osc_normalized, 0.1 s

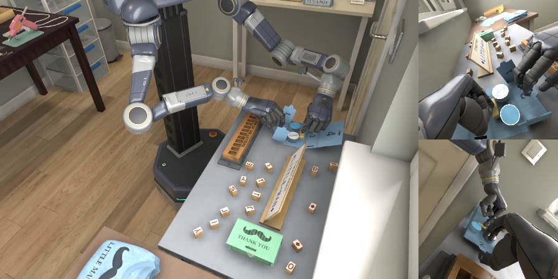R 501 17 31, 44 24 -87, 76 42 50, 30, tips 15 25 125, 24 69 125, 7 69 126, -10 40 66, -21 39 60. L 592 70 28, -18 -24 -96, -57 82 -10, 0, tips 21 -45 81, 17 -47 124, 6 -44 74, -10 -40 66, -22 -38 59. Base. Camera 1028 -681 779, -58 44 -69, 64 76 -6

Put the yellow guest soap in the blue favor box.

[0.019, 0.010, -0.006, 0.000, 0.000, 0.000, 0.37, 0.000, 0.000, 0.000, 0.000, 0.000, 0.000, 0.000, 0.000, 0.000, 0.000, 0.000, 0.000, 0.000, 0.000, 0.000, 0.000, 0.000, 0.000, 0.000, 0.000, 0.000, 1.00, 0.000, 0.000, 0.000, 0.000, 0.000, 0.000, 0.000, 0.000, 0.000, 0.000, 0.000, 0.000, 0.000, 0.000, 0.000, 0.000, 0.000, 0.000]
